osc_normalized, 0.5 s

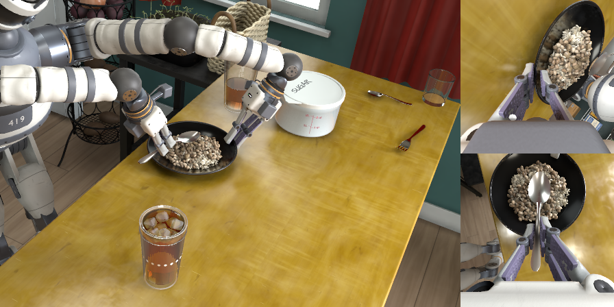R 396 205 82, -3 50 -87, 100 5 0, 8. L 434 409 32, -21 -50 -84, -31 -78 55, 10. Camera 1265 -554 917, -53 61 -59, 70 71 10

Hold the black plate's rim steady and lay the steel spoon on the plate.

[-0.018, 0.160, -0.173, 0.014, 0.005, 0.019, 1.00, 0.000, 0.000, 0.000, 0.000, 0.000, 0.000, 1.00]
